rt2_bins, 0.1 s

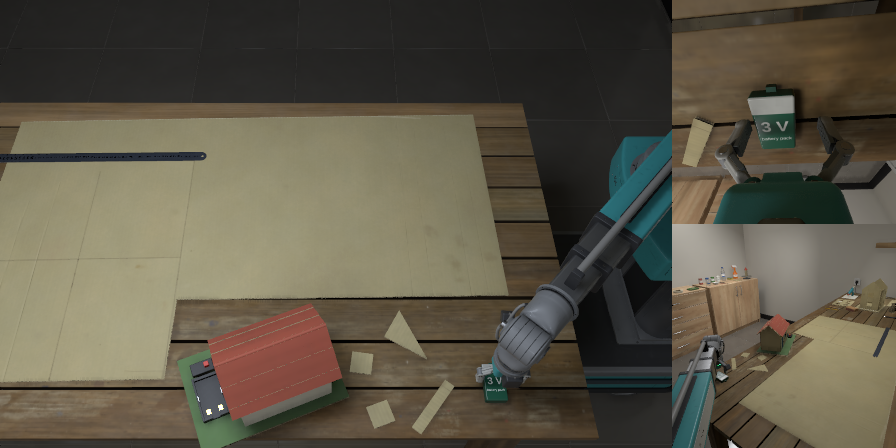R 480 445 16, 1 0 -100, -100 2 -1, 70. Camera 813 880 1233, 0 -55 -83, -100 0 0

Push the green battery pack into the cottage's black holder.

0 132 130 128 127 129 130 1
